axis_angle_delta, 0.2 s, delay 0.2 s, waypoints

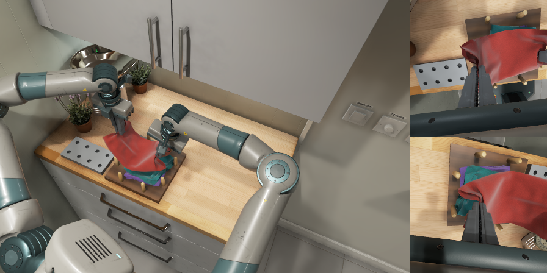R 548 129 152, 3 30 -96, 0 96 30, 2. L 545 287 201, 3 1 -100, 1 -100 -1, 4. Base. Camera 16 -230 1092, 57 20 -79, 41 -91 6

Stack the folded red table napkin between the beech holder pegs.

right position: 0.0 1.0 -1.3; rotation: 1.00 -0.04 0.00 1.7; gripper: 0.0
left position: 0.1 0.4 0.2; rotation: 0.03 -0.96 0.29 0.2; gripper: 0.5
base: 0.0 0.0 0.0
